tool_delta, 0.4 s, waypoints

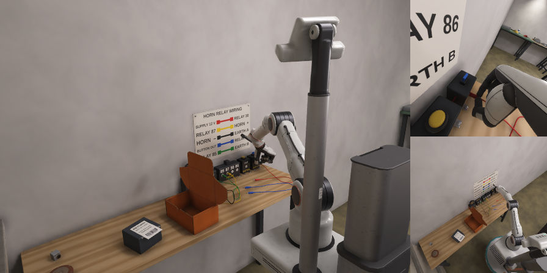R 323 725 1723, -16 97 19, 78 1 62, 0, tips 24 56 155, 26 77 157, 9 62 93, -14 59 82, -30 58 75. Base. Camera 761, -1 28 96, 100 5 0

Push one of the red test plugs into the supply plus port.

R505498499t505531481i506472480m500502497r499501498l500501498 B500500500
